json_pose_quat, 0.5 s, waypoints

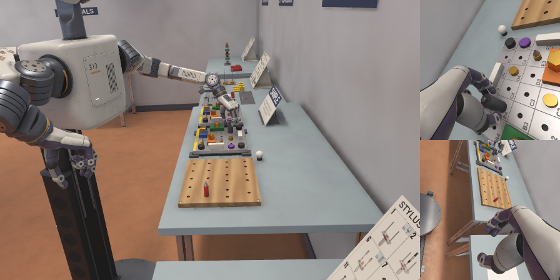R 294 -381 255, 0 1 -100, 26 97 0, 39, tips 15 20 124, 24 74 126, 6 74 125, -10 40 66, -22 39 59. L 398 532 57, 2 -2 -100, -90 43 -3, 33, tips 15 -22 124, 24 -70 125, 6 -71 125, -10 -40 66, -22 -39 60. Base. Camera 792 -872 589, -31 87 -39, 95 31 -5
{"right": {"position": [0.294, -0.381, 0.255], "rotation": [0.001, -0.129, -0.992, -0.003], "gripper": 0.039, "thumb": [0.015, 0.020, 0.124], "index": [0.024, 0.074, 0.126], "middle": [0.006, 0.074, 0.125], "ring": [-0.010, 0.040, 0.066], "little": [-0.022, 0.039, 0.059]}, "left": {"position": [0.398, 0.532, 0.057], "rotation": [0.005, -0.535, 0.845, -0.014], "gripper": 0.033, "thumb": [0.015, -0.022, 0.124], "index": [0.024, -0.070, 0.125], "middle": [0.006, -0.071, 0.125], "ring": [-0.010, -0.040, 0.066], "little": [-0.022, -0.039, 0.060]}, "base": [0.000, 0.000, 0.000]}

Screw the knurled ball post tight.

{"right": {"position": [0.295, -0.381, 0.254], "rotation": [0.001, -0.129, -0.992, -0.002], "thumb": [0.014, 0.019, 0.124], "index": [0.024, 0.075, 0.126], "middle": [0.007, 0.074, 0.125], "little": [-0.021, 0.040, 0.059]}, "left": {"position": [0.401, 0.530, 0.057], "rotation": [0.012, -0.831, 0.557, -0.012], "thumb": [0.015, -0.023, 0.124], "little": [-0.021, -0.039, 0.060]}}
